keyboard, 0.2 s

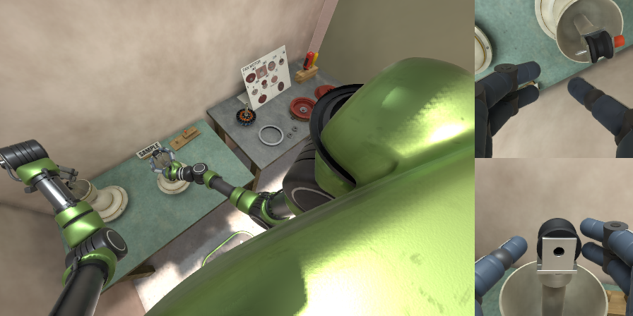R -375 738 421, -75 -3 66, 65 -14 74, 46, tips 0 -32 145, 12 31 147, -12 32 147. L -668 656 278, -4 99 13, -100 -4 -1, 24, tips 0 21 145, 12 -20 147, -12 -20 147. Base. Camera 1064, 0 87 48, 100 0 0

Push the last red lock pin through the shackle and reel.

R> d4 r1 s3 L> x1
